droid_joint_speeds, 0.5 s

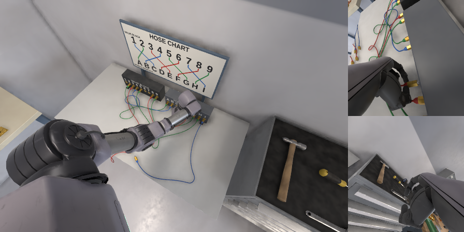R joints -25 15 140 0 -50 0, 406 -311 296, 48 -15 -86, 87 20 45, 12, tips 16 27 109, 23 66 110, 5 44 74, -11 40 66, -27 37 59. L joints 20 13 63 5 -94 136, 470 412 41, 30 -28 -91, 72 -55 41, 0, tips 15 -34 108, 21 -54 110, 5 -45 63, -12 -44 56, -28 -41 51. Torso joints 601. Base. Head 59 62. Camera 193 55 896, 24 40 -88, 86 -51 0

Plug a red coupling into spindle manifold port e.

[0.01, -0.02, 0.00, 0.00, -0.01, -0.02, 0.87, 0.000, 0.000, 0.000, 0.000, 0.000, 0.000, 0.000, 0.000, 0.000, 0.000, 0.000, 0.000, 0.000, 0.000, 0.000, 0.15, 0.01, -0.22, -0.01, 0.07, -0.04, 1.00, 0.000, 0.000, 0.000, -0.002, 0.001, -0.001, 0.000, 0.000, 0.000, 0.000, 0.000, 0.000, 0.000, 0.000, 0.000, 0.000, 0.000, 0.000, 0.000, 0.00, 0.00]
